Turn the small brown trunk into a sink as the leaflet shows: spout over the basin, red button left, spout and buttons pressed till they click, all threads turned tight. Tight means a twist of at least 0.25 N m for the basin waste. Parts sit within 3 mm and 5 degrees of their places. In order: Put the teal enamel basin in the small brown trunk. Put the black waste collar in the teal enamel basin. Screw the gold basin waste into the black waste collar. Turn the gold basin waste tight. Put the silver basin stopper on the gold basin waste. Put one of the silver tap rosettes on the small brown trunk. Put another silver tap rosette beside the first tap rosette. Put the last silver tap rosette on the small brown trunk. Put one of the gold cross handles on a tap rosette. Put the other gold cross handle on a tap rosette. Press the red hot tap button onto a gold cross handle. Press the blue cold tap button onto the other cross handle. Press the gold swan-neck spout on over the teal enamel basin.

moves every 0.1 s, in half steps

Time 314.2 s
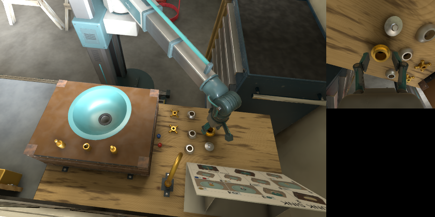C560 R561693329500600499406500466060e547634350

R500510500
hold
R500502500500500500460
R500502500500500500460
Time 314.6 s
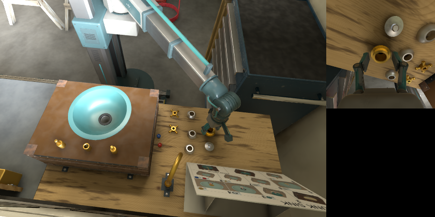C560 R561694329500600499406500466060e547635350

R500500500500500500460
hold
R500500500500500500460
R500500500500500500460
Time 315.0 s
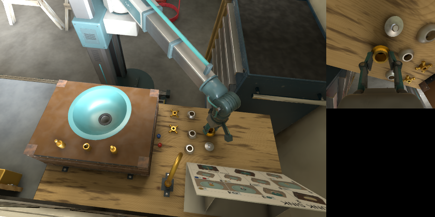C560 R561694329500600499406500466040e547635350

hold
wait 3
R497476501
R494448501
R486412500500502500500
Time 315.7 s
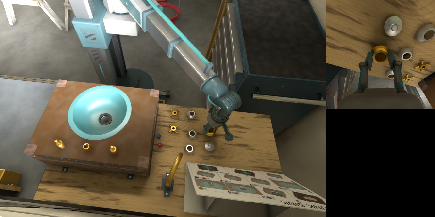C560 R561691329500600499406500466040e547632351

R474388502500504500500
R457380502500508500500
R439380504500510500500
R422390505500512500500
